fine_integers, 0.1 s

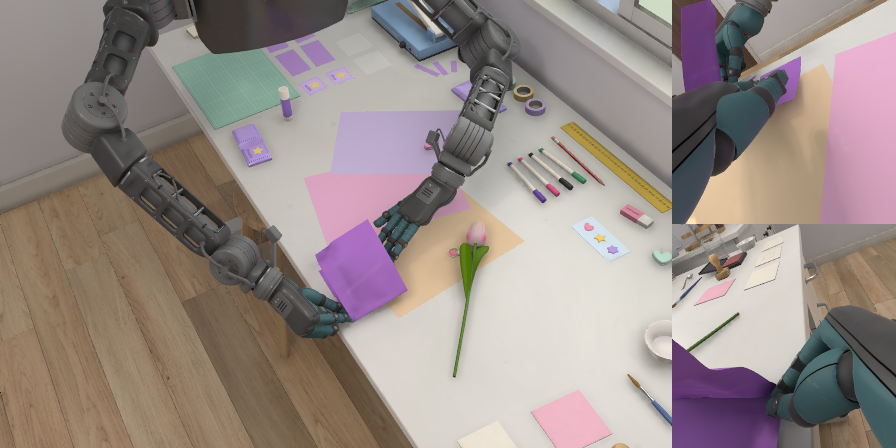R 683 -73 751, 4 81 -58, 100 -7 -4, 0, tips 17 40 125, 17 51 126, 6 43 68, -10 41 61. L 542 108 739, 2 -16 -99, -41 90 -15, 28, tips 55 -104 74, 27 -144 97, 4 -150 106, -18 -145 98. Base. Camera 1622 -254 1953, -69 14 -71, 30 95 -11
68263,-7302,75148,-17225,-15740,-8499,0,1655,4047,12494,1684,5139,12564,622,4345,6833,-1010,4114,6055,54226,10754,73901,6572,-30452,2443,2826,5532,-10378,7392,2667,-14375,9702,418,-15032,10607,-1792,-14489,9765,0,0,0

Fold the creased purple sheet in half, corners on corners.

68146,-7280,74843,-17251,-15757,-8470,0,1535,4708,12288,1745,4785,12413,619,4347,6873,-1008,4116,6086,54686,14249,75398,6069,-30962,2229,2699,5516,-10379,7399,2661,-14375,9710,418,-14932,10607,-1778,-14428,9787,3,-21,0
